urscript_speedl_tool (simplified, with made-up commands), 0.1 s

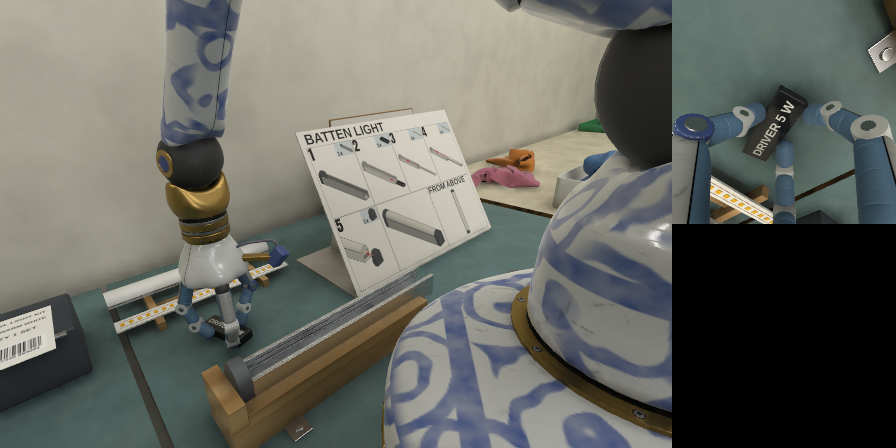R -176 332 421, 0 100 0, -51 0 -86, 38, tips 0 -27 146, 23 14 146, -23 14 146. Base. Camera 351, -2 38 92, 100 5 0

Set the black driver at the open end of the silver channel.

speedl(in_tool([0.000, 0.001, -0.040, 0.00, 0.00, 0.00]), a=5)
rq_move(220)
set_thumb([0.000, 0.011, 0.000])
set_index([0.000, 0.000, 0.000])
set_middle([0.000, 0.000, 0.000])
set_base([0.000, 0.000, 0.00])
